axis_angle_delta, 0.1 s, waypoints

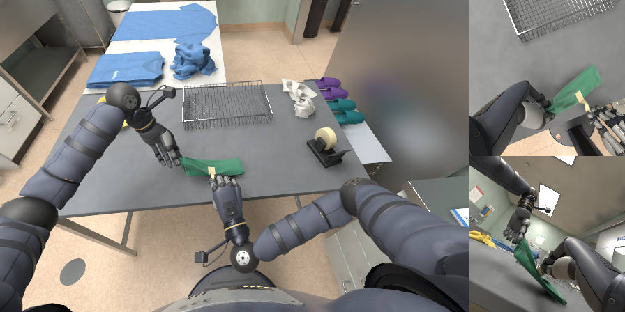R 412 28 909, 85 26 -45, 46 4 89, 0, tips 12 43 125, 19 49 125, 3 50 127, -12 47 122, -27 49 109. L 478 129 939, -65 -37 -67, -71 -2 70, 0, tips 16 -37 124, 21 -53 126, 4 -48 125, -13 -47 122, -28 -49 110. Base. Head -6 54. Camera 123 -7 1438, 58 -6 -81, -10 -99 0

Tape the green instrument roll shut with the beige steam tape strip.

right position: -0.4 0.0 -0.4; rotation: -0.19 -0.06 0.98 0.2; thumb: 0.6 2.4 -0.9; index: 0.0 -1.2 -0.5; middle: 0.2 -0.8 -0.4; ring: 0.0 0.1 0.0; little: 0.0 0.0 0.0
left position: 0.0 0.0 0.0; rotation: 0.18 -0.95 0.25 0.4; gripper: 0.1; thumb: 0.2 -2.7 -1.2; index: -0.2 1.7 -0.7; middle: 0.0 0.6 -0.3; ring: 0.0 0.0 0.0; little: 0.0 0.0 0.0
base: 0.0 0.0 0.0
head: -0.2 0.0
